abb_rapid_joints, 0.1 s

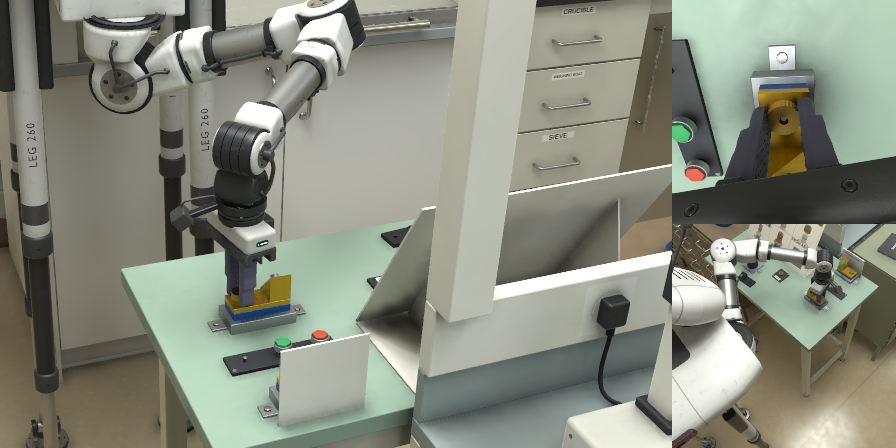R joints -66 111 94 112 72 79 -149, 691 75 53, 0 1 -100, -96 -27 0, 24. Torso joints 592. Camera 1990 -285 908, -82 31 -48, 33 94 5
MoveAbsJ [-65.9,110.8,94.4,111.9,72.2,78.8,-148.9], vmax, fine, tool0;
g_MoveTo 23.7;
Set_torso [591.8];

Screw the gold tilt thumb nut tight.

MoveAbsJ [-66.1,108.0,92.4,112.1,74.4,81.3,-119.8], vmax, fine, tool0;
g_MoveTo 17.6;
